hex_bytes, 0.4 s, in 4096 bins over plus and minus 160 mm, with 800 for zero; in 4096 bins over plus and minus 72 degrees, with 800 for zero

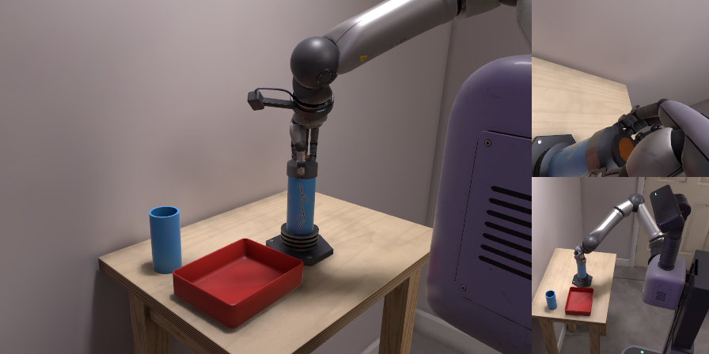R 61 219 734, 1 100 -1, 3 1 100, 45, tips 12 10 105, 19 67 105, 4 69 105, -11 64 102. Base. Camera 380, 0 31 95, 100 -1 0

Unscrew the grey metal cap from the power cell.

7F07D47FE8098042FD9FD800800800800800800800800800800800800800800800
